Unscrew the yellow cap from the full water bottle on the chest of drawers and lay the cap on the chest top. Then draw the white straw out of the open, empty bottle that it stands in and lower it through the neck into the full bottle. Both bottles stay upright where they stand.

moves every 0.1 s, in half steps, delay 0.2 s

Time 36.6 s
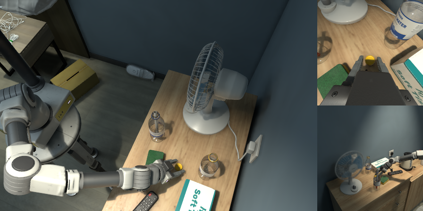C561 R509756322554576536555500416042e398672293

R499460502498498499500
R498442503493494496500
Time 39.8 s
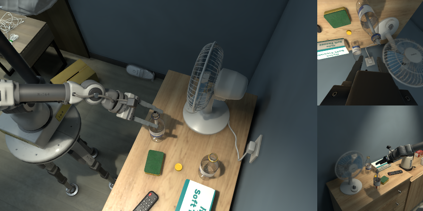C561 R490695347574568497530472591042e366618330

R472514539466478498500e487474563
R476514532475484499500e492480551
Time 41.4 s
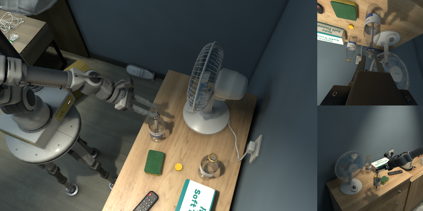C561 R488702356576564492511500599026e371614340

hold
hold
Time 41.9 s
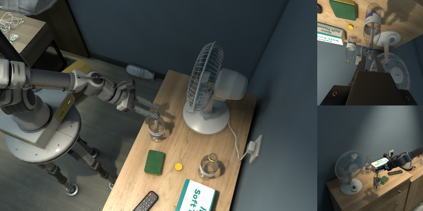C561 R488703356576564492511500599026e372615339

hold
hold
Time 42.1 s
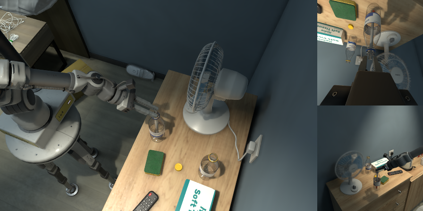C561 R488703356576564492511500599010e372615339

hold
R500484500
R500466500
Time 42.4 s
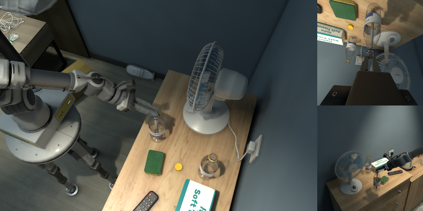C561 R488703356576564492511500599010e372615339

R500444500
R502428501e461488521
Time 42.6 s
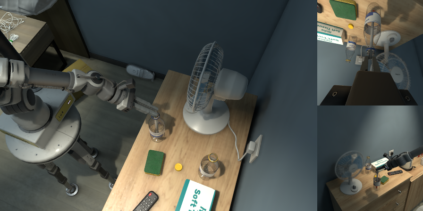C561 R488700356576564492511500599010e370613343

R502410501e461510453
R498398499e464526413
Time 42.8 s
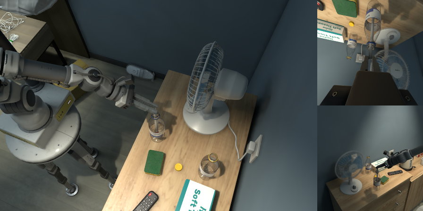C561 R488694356576564492511500599010e366611347

R498392499
R500394500
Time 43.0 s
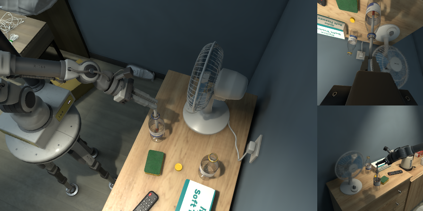C561 R488684356576564492511500599010e363614339

R500392500
R500392500
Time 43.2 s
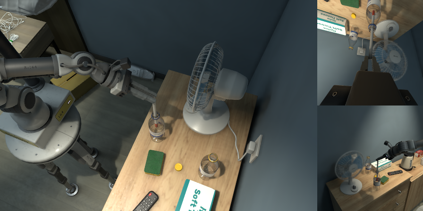C561 R488673356576564492511500599010e361616332

R502394501
R503402499
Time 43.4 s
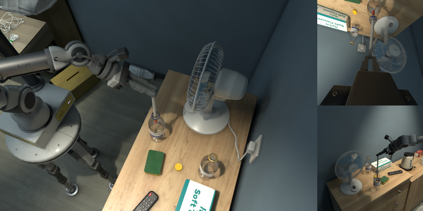C561 R488662356576564492511500599010e361618329

R505416496
R510436492
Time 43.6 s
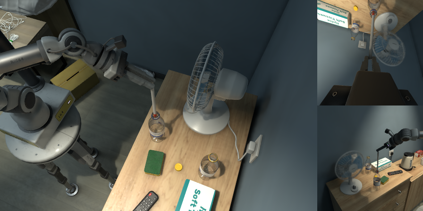C561 R488655356576564492511500599010e361618328

R524460480500502500500
R540480468
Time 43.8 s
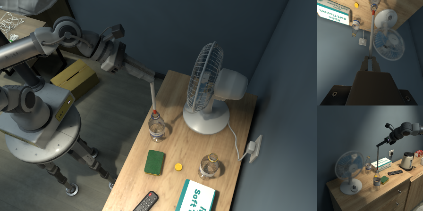C561 R489646355576564492511500599010e363619328

R558494451500504500500
R574500437500504500500
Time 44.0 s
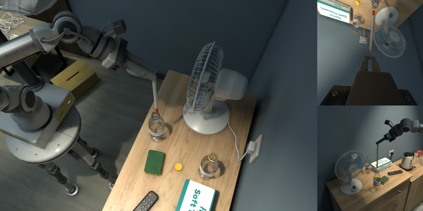C561 R492643353576565491511500599010e366619328

R584500427498506499500
R589500423499506497500
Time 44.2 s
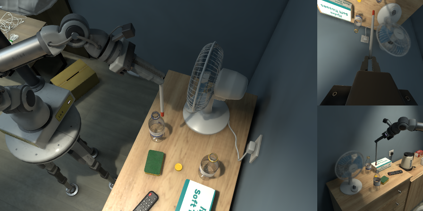C561 R497643349576565491512500599010e368619328

R590500422499506497500
R590502422501506498500
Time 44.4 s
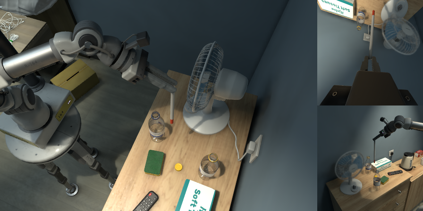C561 R506643342575565489514500599010e375621327

R589502423500506500500
R588502425
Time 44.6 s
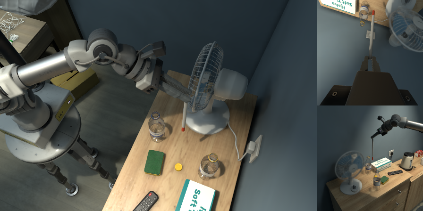C561 R515643334575565488516500599010e384624325

R578504433498504499500
R562504444498504499500
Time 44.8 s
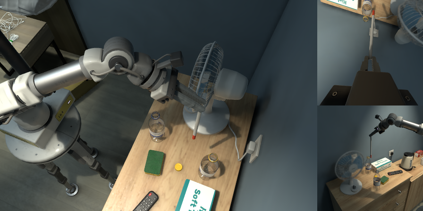C561 R526643325575565487518500598010e398631325

R546504460499504497500
R532508470
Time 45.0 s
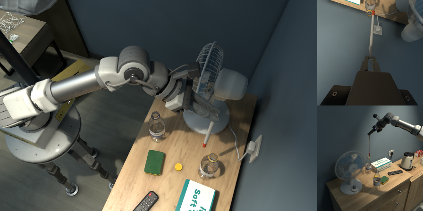C561 R532644319575565486519500598010e406636326

R519518481
R510522492
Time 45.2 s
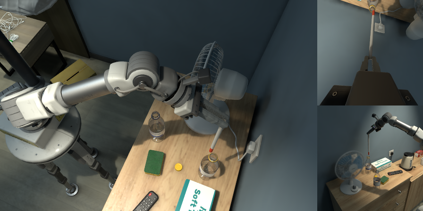C561 R536645316575565485520500598010e410638327

R503518499
R500508500
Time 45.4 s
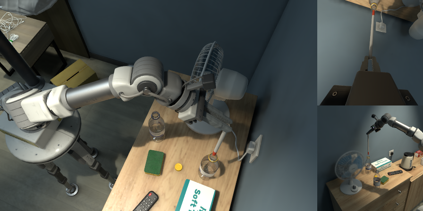C561 R537647315575564485520500598010e410639326

hold
hold
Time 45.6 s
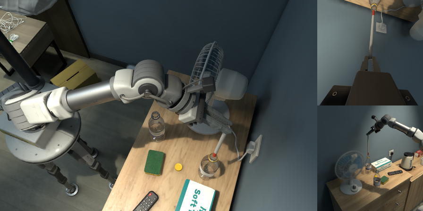C561 R537648315575564485520500598010e410639326

hold
R500512500
R499524502
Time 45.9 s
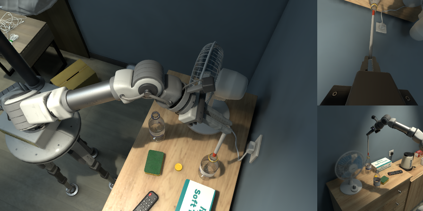C561 R537648315575564485520500598010e410639326

R500534500e492506483
R500538500e491508480
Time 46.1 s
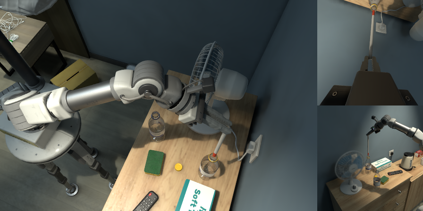C561 R537650315575564485520500598010e409639325

R500554500
R500568500
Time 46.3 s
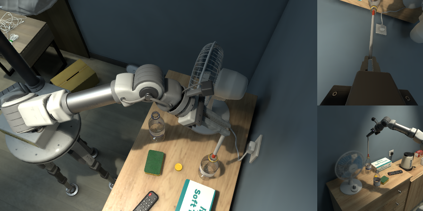C561 R537654315575564485520500598010e408640323

R500582500
R500590500
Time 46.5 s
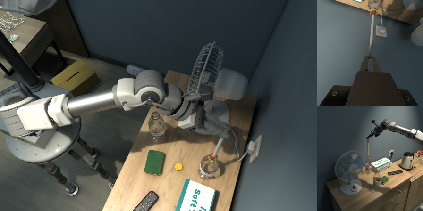C561 R537660315575564485520500598010e406640321

R500594500
R499594502e496516479
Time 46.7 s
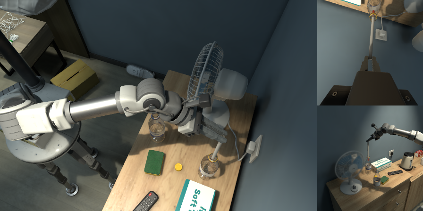C561 R537669315575564485520500598010e405641319

R499596502e498518480
R498594499e502518482
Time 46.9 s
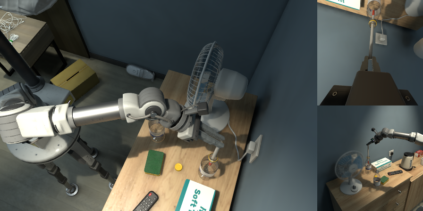C561 R537678316575564485520500598010e404642317

R500586500
R500580500
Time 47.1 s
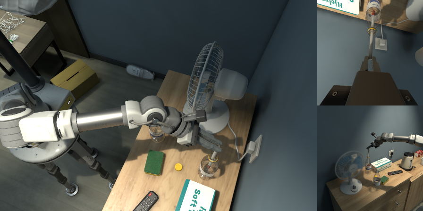C561 R537687315575564485520500598010e404644315

R500560500
R499542502
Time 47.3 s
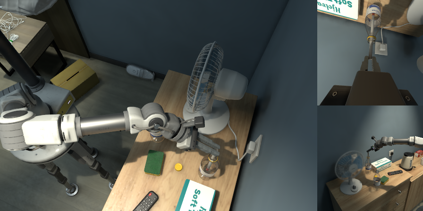C561 R537695315575564485520500598010e405645314

R500526500
R500522500
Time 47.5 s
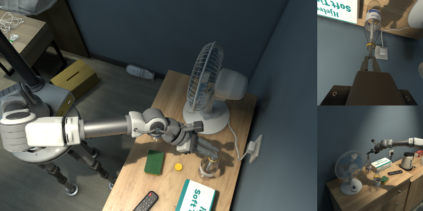C561 R537700315575564485520500598010e405646314

R500514500
hold
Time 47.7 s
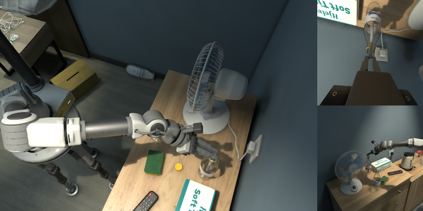C561 R537702315575564485520500598010e405646314

R500500500
hold
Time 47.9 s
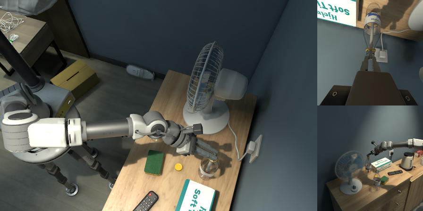C561 R537703315575564485520500598010e406646314

hold
R500498500500500500522
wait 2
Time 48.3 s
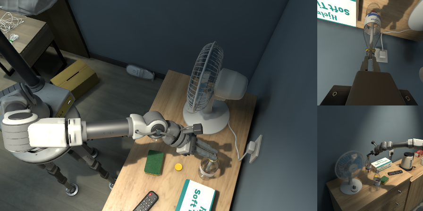C561 R537703315575564485520500598011e406646314

hold
R496494500
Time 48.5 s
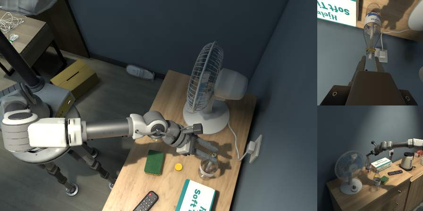C561 R537703316575564485520500598032e406646314

R487484502
R475466506
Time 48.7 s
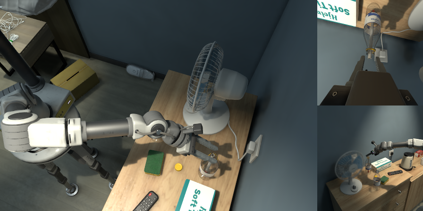C561 R537703315575564485520500598032e405646314

R463448510e461468502
R454436510e453462504
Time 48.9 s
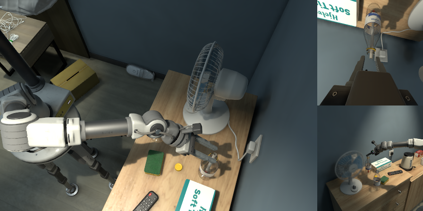C561 R536701315575564485520500598032e404645314

R450432509e447460505
R454438510e454464507
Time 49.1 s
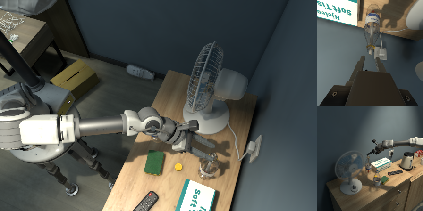C561 R531695317575564485520500598032e398640314

R466452510e466474505
R481472505e479486504
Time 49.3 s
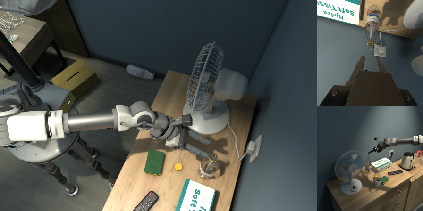C561 R526688317575564485520500598032e393636315

R492488502e492494502
Re497498501
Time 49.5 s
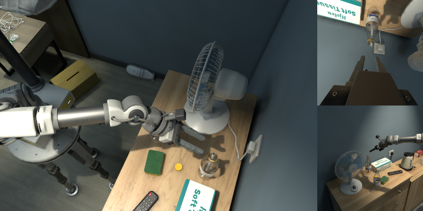C561 R523684318575564485520500598032e391634315

hold
hold
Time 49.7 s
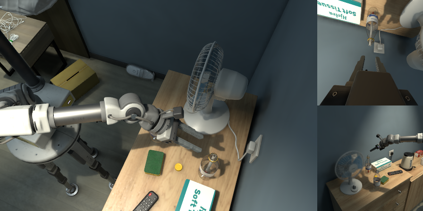C561 R523683318575564485520500598032e391634316

hold
hold
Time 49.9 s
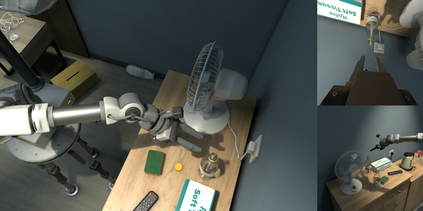C561 R523683318575564485520500598032e391634316

hold
hold
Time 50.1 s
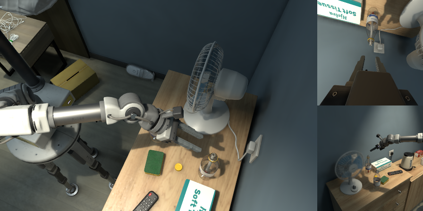C561 R523683318575564485520500598032e391634316

hold
hold
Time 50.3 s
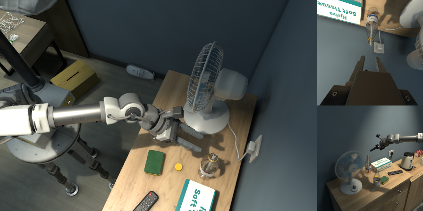C561 R523683318575564485520500598032e391634316

hold
hold
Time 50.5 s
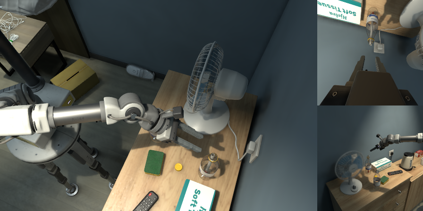C561 R523683318575564485520500598032e391634316

hold
hold
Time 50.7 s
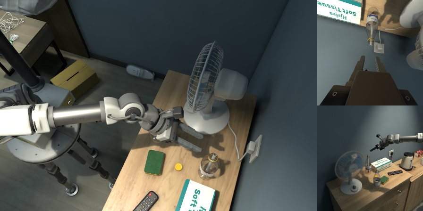C561 R523683318575564485520500598032e391634316

hold
hold
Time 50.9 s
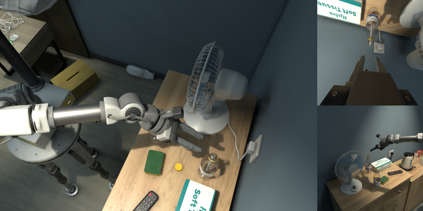C561 R523683318575564485520500598032e391634316

hold
hold
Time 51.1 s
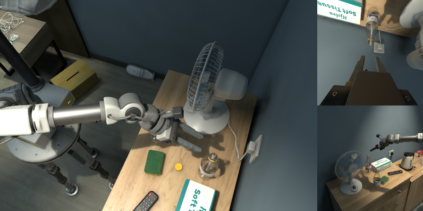C561 R523683318575564485520500598032e391634316

hold
hold
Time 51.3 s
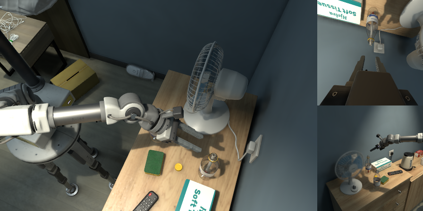C561 R523683318575564485520500598032e391634316

done
